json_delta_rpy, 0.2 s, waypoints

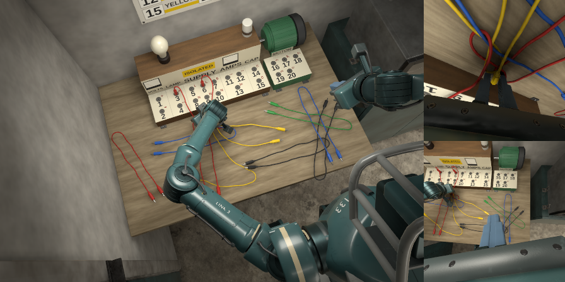R 400 -41 1260, 53 8 -84, 26 -96 8, 0. L 600 299 880, 36 20 -91, -39 92 5, 15. Base. Camera 80 329 2051, 34 -3 -94, -30 -95 -8

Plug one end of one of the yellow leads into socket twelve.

{"right": {"position": {"x": -0.1, "y": 0.0, "z": -0.2}}, "left": {"position": {"x": -0.7, "y": 0.8, "z": 0.0}, "rotation": {"roll": -0.1, "pitch": 0.0, "yaw": 0.0}, "grip": 0.07}, "base": {"forward": 0.1, "left": 0.0, "turn_left": 0.0}}
